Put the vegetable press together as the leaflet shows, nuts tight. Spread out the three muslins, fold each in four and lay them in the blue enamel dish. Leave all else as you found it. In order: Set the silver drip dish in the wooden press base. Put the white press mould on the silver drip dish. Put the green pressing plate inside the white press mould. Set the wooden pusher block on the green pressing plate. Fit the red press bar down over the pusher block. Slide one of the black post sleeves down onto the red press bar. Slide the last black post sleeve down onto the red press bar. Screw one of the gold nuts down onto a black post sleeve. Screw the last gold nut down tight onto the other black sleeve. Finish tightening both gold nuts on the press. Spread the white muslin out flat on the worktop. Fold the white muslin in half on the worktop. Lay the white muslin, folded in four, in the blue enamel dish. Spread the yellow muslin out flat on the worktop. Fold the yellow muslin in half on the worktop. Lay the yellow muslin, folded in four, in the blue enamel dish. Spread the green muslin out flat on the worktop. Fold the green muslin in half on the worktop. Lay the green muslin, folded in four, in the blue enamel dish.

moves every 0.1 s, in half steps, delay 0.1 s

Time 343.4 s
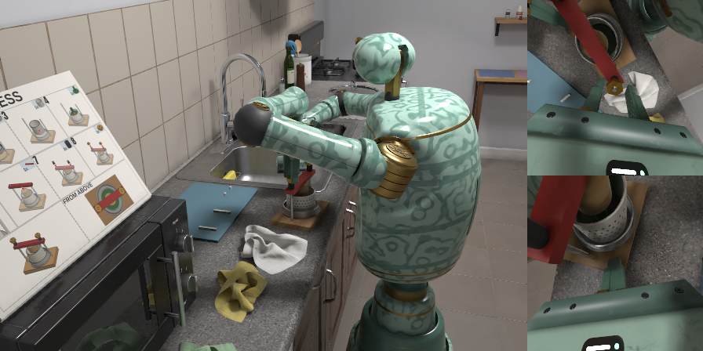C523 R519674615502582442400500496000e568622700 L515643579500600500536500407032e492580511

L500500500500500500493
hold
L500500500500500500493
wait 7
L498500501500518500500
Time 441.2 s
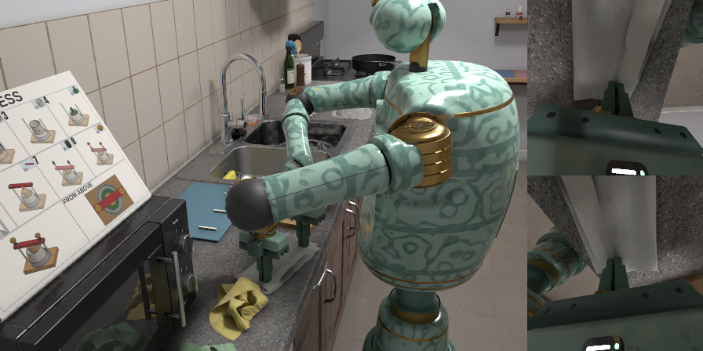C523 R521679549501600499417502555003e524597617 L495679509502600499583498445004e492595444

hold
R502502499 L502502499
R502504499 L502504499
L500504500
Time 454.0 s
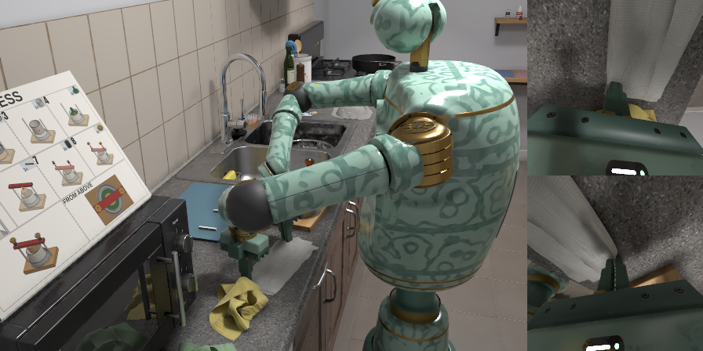C523 R510680558512599512432500574004e522593615 L484681511501600499583499444000e492596446

hold
hold
hold
hold
hold
hold
R502504501
hold
R501506502
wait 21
L499504498
L499500498500500500510
L502494499499500498508
L502488499499500498509
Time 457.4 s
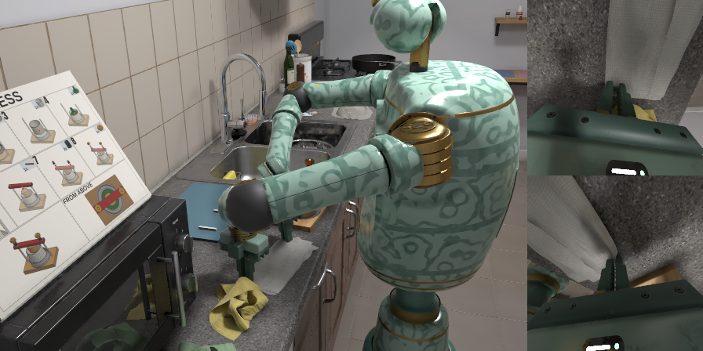C523 R510680558512599512433500574004e522593615 L484681511501600500583499445010e492596446

L502484501
L504486501498500501521
L509490502498500499500
L513496503498500499516
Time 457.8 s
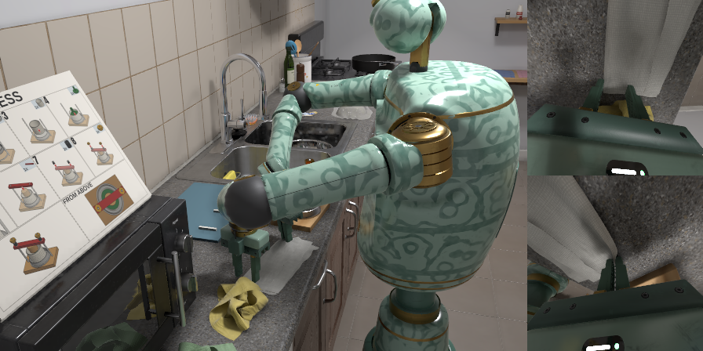C523 R510680558512599512433500574004e522593615 L485678511502600499583498444040e492595445

L513502503499500498500
L509506502499500498500
L504510501
L502514501
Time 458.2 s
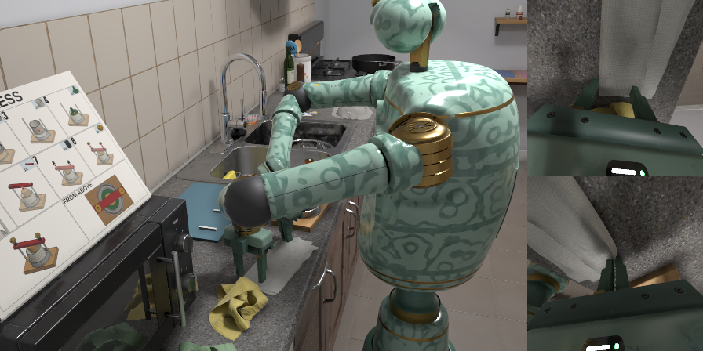C523 R510680558512599512433500574004e522593615 L487678511503600498583496445056e491595446

L500514500
L500510500
hold
hold
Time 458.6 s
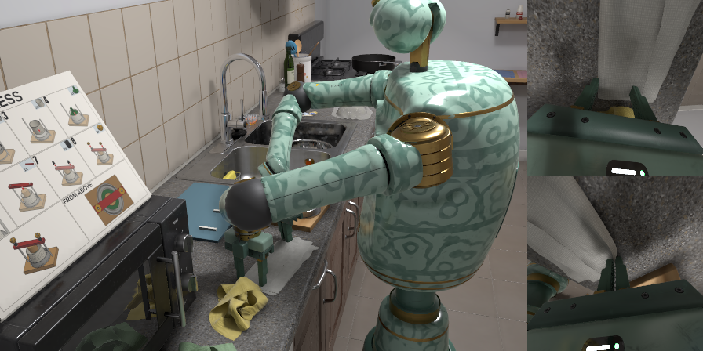C523 R510680558512599512433500574004e522593615 L487681511503600498583496445056e492596447

hold
L500502500
L500504500
L500506500
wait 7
L500506500501500502500
hold
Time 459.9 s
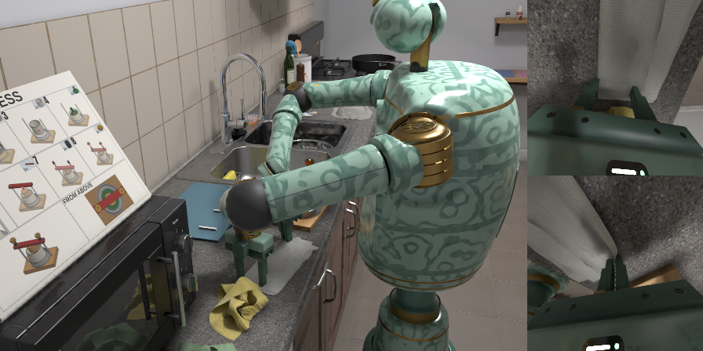C523 R510680558512599512433500574004e522593615 L487681511502600498583497445055e492597446

hold
hold
L500506500500500500500
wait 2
L502506499500500500495
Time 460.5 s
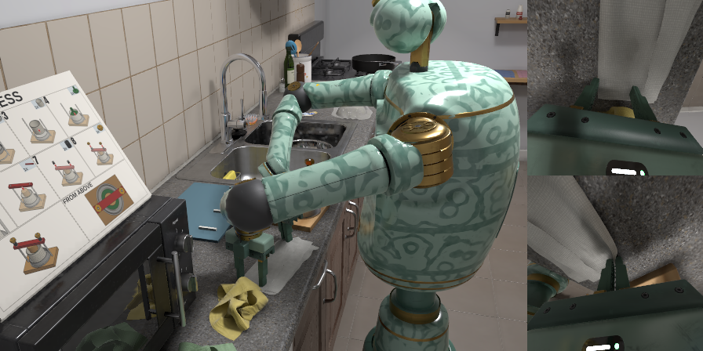C523 R510680558512599512433500574004e522593615 L487681511501600499583498444055e492597446

hold
hold
hold
L500506500500500500497
hold
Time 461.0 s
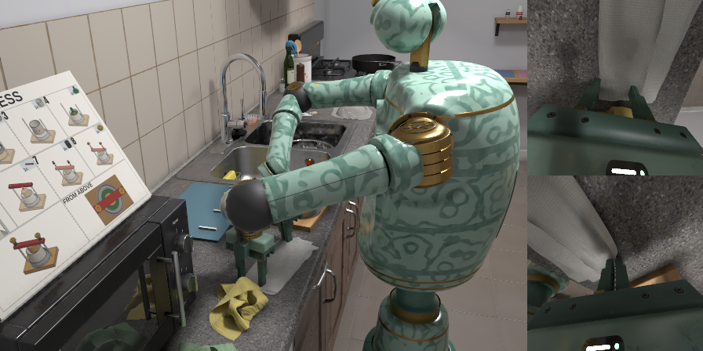C523 R510680558512599512433500574004e522593615 L487681511501600499583498444051e492597446

R501504502 L500508500500500500495
L500506500
L500506500500498500496
hold
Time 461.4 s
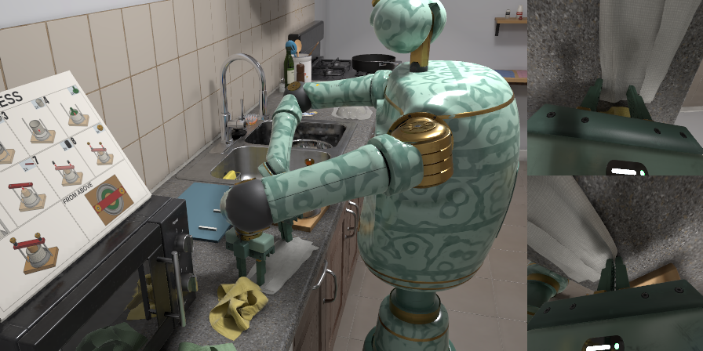C523 R510680558512599512433500574004e522593615 L487681511501600499583498444044e492597446

L500506500500500500496
hold
L499506498500500500495
hold
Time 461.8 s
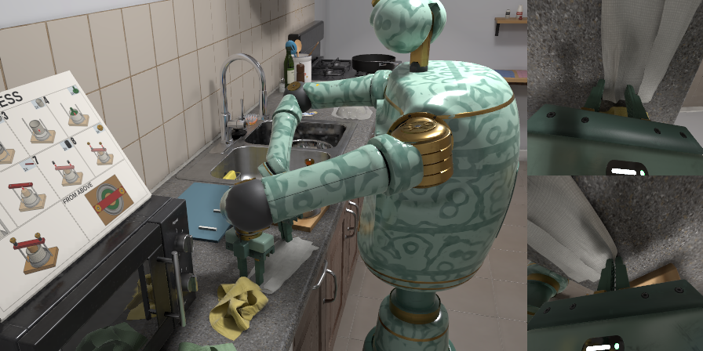C523 R510680558512599512433500574004e522593615 L487681512501600499583498445037e492597446

L500506500500500500497
hold
L500506500500500500495
hold
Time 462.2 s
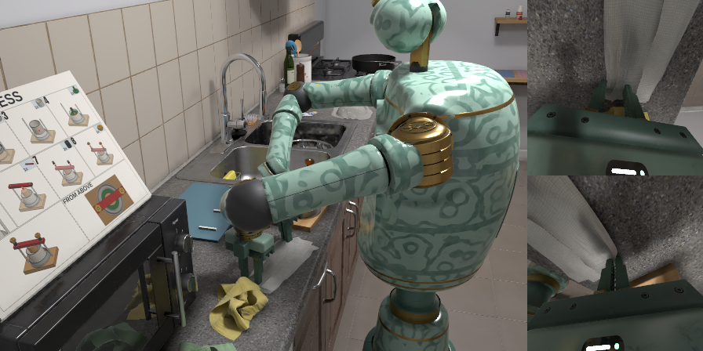C523 R510680558512599512433500574004e522593615 L487681512501600499583498445025e492597446

L501506498500500500496
hold
L500506500500500500495
hold
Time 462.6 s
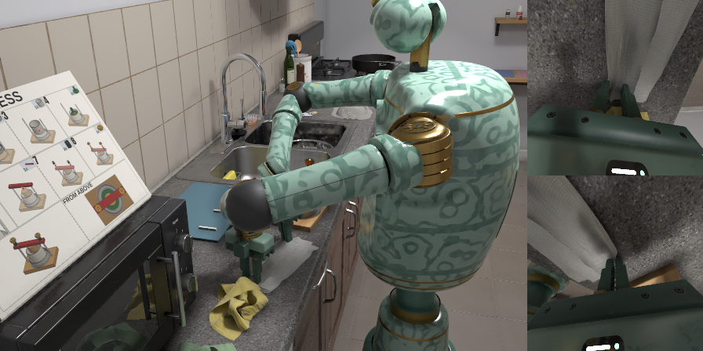C523 R510680558512599512433500574004e522593615 L487681512501600499583498445018e492597446

L499508498500500500496
L499506498
L501506498500500500495
hold
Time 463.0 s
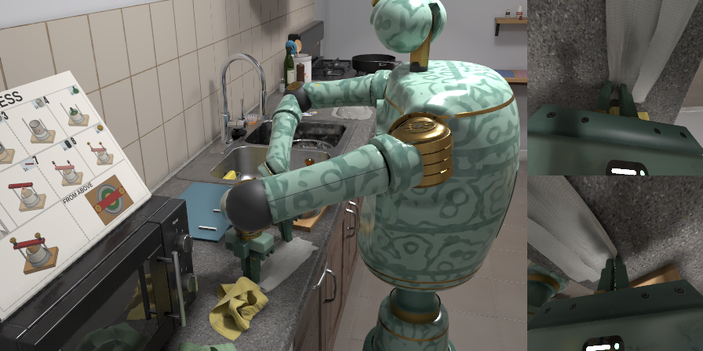C523 R510680558512599512433500574004e522593615 L487681512501600499583498445015e492597446

L500506500500500500497
hold
L502508499500500500497
hold
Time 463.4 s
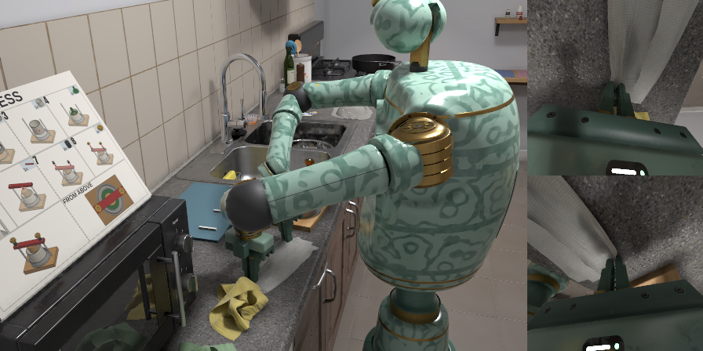C523 R510680558512599512433500574004e522593615 L487681512501600499583498444007e492597446

L501506498
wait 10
L502508499
hold
R502504501500500500495
L502506499
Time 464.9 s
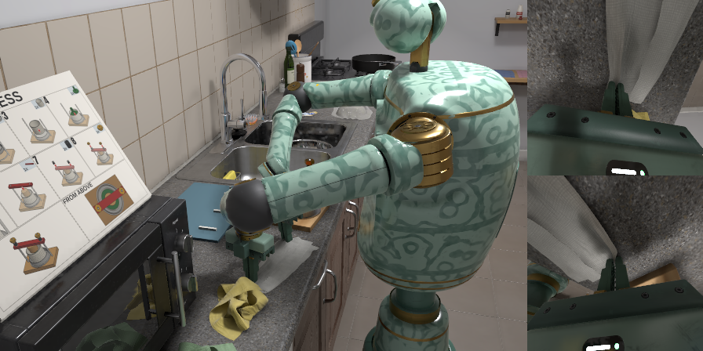C523 R510680558512599512433500574004e522593615 L487681512501600499583499444003e492597446

hold
hold
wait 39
R502492499 L502496499
R501476498500498500500 L504482499
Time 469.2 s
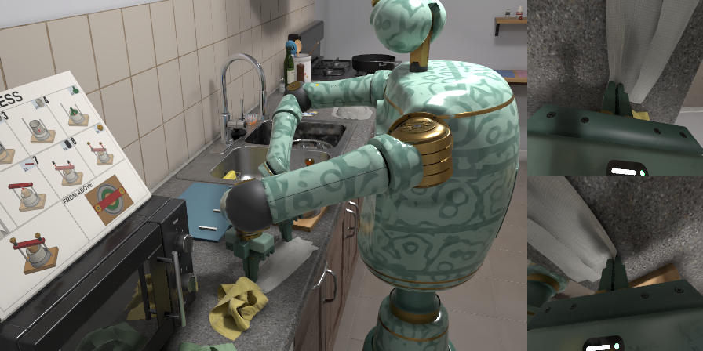C523 R510680558512599512433500574002e522593615 L487681512501600499583499444003e492596446

R503456495 L504462499
R508442492498498501500 L504446499501498502500
R508438490498494501500 L506442498
R510438489498492501500 L506442498
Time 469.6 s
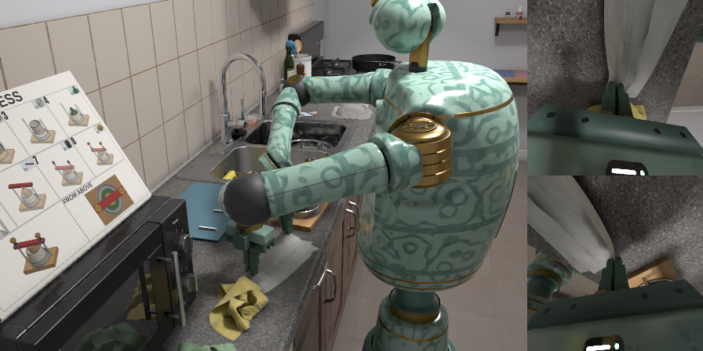C523 R511672558511599511432500573002e522587616 L487674511501600499583499445003e491592445

R512438489496492501500 L505442497
R513440488497490503500 L505444495
R517440487497490503500 L505444495
R519442487499490502500 L505446495
